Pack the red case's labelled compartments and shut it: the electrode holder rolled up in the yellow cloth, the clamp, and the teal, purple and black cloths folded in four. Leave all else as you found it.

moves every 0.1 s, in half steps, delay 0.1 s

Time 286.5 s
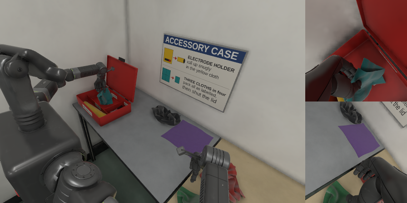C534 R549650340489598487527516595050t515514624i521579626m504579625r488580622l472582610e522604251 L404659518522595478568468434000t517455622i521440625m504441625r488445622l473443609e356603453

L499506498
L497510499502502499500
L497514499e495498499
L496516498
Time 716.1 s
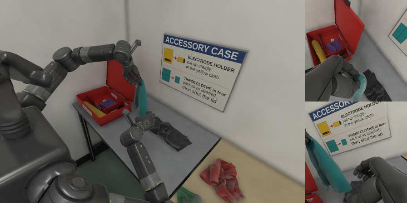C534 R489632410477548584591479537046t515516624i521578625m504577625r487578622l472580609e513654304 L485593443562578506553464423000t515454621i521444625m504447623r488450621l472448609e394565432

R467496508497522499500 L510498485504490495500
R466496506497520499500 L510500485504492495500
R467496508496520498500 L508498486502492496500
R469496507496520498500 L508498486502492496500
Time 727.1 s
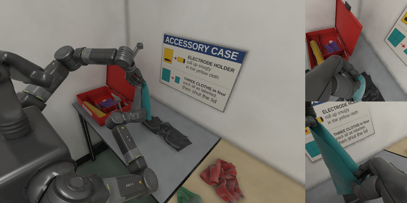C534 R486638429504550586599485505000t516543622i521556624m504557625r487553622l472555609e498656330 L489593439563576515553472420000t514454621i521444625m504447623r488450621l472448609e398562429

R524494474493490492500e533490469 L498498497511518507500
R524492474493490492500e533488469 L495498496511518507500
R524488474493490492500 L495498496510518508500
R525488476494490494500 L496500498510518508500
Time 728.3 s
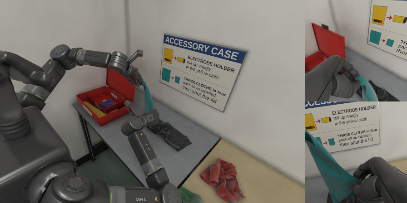C534 R501633415494563578592473528000t516543622i521556624m504557625r487553622l472555609e517647310 L487595437554584510519500402000t514454621i521444625m504447623r488450621l472448609e392562431

R522480482493490492500 L495502496511518507500
R520478483493490492500 L495502496511518507500
R520476483494490494500 L495502496511518507500
R518476484494490494500 L496502498510518508500
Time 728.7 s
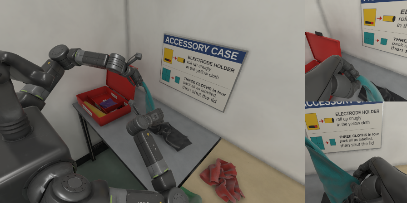C534 R507628411492567574588470537000t517543622i521556624m504557625r487553622l472555609e522641304 L487596436550586509504508400000t514454621i521444625m504447623r488450621l472448609e388563433

R517478485493490492500 L498504497510518508500e489496502
R517476485493490492500 L498504497510518508500
R517476485493490492500 L495502496511518507500
R516474488493490492500 L495504496511518507500
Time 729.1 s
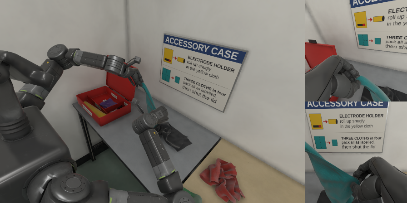C534 R510625408491571570584468544000t517543622i521556624m504557625r487553622l472555609e525636300 L486597436547588509492515401000t514454621i521444625m504447623r488450621l472448609e387562433

R514472489493490492500 L496506498510518508500
R513472490493490492500 L496506498509518506500
R514474492493490492500 L495504496510518505500
R512472493494490494500 L495504496511518507500
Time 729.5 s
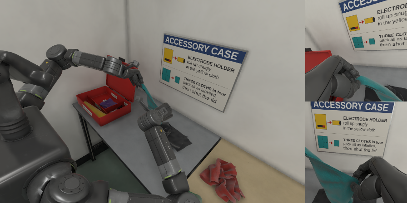C534 R514619405489575565578466552000t516543622i521556624m504555624r487553622l472555609e528629297 L486598436543590510477522405000t514454621i521444625m504447623r488450621l472448609e384563434

R509472492492492495500 L496504498510518508500
R509472492493492492500e511468496 L495506496510518508500
R509472495493490492500 L495508496511518507500e488500503
R507472496493490492500 L495506496511518507500
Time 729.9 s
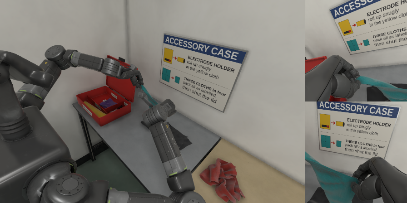C534 R516615404489578561574465558000t516543622i521556624m504555624r487553622l472555609e530625296 L485600435539591512465526410000t514454621i521444625m504447623r488450621l472448609e383564435

R505472497493490492500i499492497 L496504498510518508500
R505474497493490492500 L496508498510518508500
R504472500494490494500 L495508496510518508500
R503472501494490494500 L495508496511518507500
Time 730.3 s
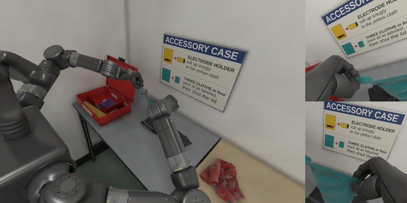C534 R518609403489582556566465566000t516543622i521556624m504555624r487553622l472555609e531619297 L485602435535593514450531419000t514454621i521444625m504447624r488450621l472448609e380565436

R501472502493490492500 L495508496510518505500
R500480500493490492500 L495508496509518506500
R497488499493490492500 L495508496510518508500
R497496499494492494500 L496506498509514506500
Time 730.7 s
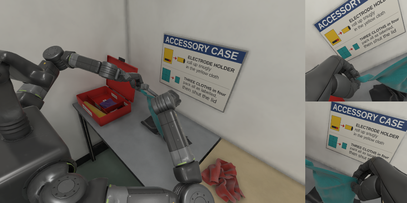C534 R519605403489585551561465571000t516543622i521556624m504555624r487553622l472555609e532616298 L484604434533593516440533427000t514454621i521444625m504447624r488450621l472448609e379566437

R497500499 L497504499507510503500
R499502498499498498500 L497500499503506501500
hold
hold
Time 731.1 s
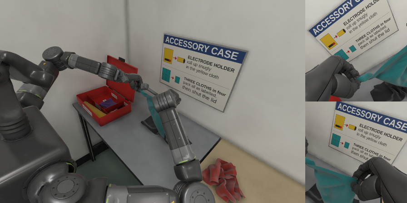C534 R519605403489587548556465575000t516543622i521556624m504555624r487553622l472555609e532615298 L484605434531593518433535434000t514454621i521444625m504447624r488450621l472448609e377566437

hold
R498492497498502497500 L501502497496502498500
R498486497496504493500 L501508495492504495500
R498480497492506491500 L505514492486506492500e491516508
